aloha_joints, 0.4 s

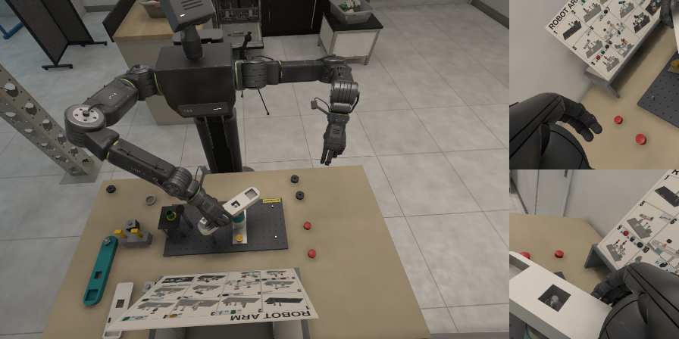R joints 104 18 -122 94 91 -20 48, 522 73 169, -20 30 -93, 79 61 2, 46, tips 12 9 105, 17 69 105, 3 68 105, -10 67 102, -24 66 92. L joints 117 102 -99 119 92 -71 3, 403 420 292, -1 0 -100, -96 27 1, 40, tips 13 -13 105, 20 -66 105, 5 -66 105, -9 -33 56, -18 -33 50. Torso joints 752. Base. Camera 878 171 899, -59 2 -81, 7 100 -3
[2.038, 1.782, -1.722, 2.085, 1.609, -1.245, 0.051, 0.50, 0.013, -0.013, 0.105, 0.020, -0.066, 0.105, 0.005, -0.066, 0.105, -0.009, -0.033, 0.056, -0.018, -0.033, 0.050, 1.822, 0.315, -2.135, 1.639, 1.585, -0.340, 0.833, 0.57, 0.012, 0.009, 0.105, 0.017, 0.069, 0.105, 0.003, 0.068, 0.105, -0.010, 0.067, 0.102, -0.024, 0.066, 0.092, 0.752, 0.000, 0.000, 0.000]

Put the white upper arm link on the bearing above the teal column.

[2.039, 1.782, -1.721, 2.086, 1.609, -1.246, 0.052, 0.51, 0.013, -0.013, 0.105, 0.020, -0.066, 0.105, 0.005, -0.066, 0.105, -0.009, -0.033, 0.056, -0.017, -0.033, 0.049, 1.812, 0.307, -2.155, 1.632, 1.564, -0.317, 0.851, 0.40, 0.011, 0.024, 0.103, 0.017, 0.064, 0.105, 0.004, 0.060, 0.103, -0.010, 0.066, 0.102, -0.023, 0.065, 0.092, 0.752, 0.000, 0.000, 0.000]
